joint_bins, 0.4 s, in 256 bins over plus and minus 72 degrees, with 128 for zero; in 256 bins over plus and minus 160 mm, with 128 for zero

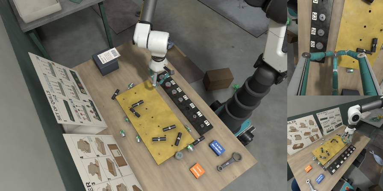R joints 99 68 -118 111 -95 70 -115, 417 -307 93, 0 0 -100, 92 -39 0, 15, tips 0 -14 198, 13 7 199, -11 7 199. Torso joints 430. Base. Camera 765 130 946, -25 -43 -87, -82 57 -4

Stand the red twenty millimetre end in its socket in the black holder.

123 104 131 140 122 127 189 1 128 128 128 127 128 127 128 128 128 128 128 128 128
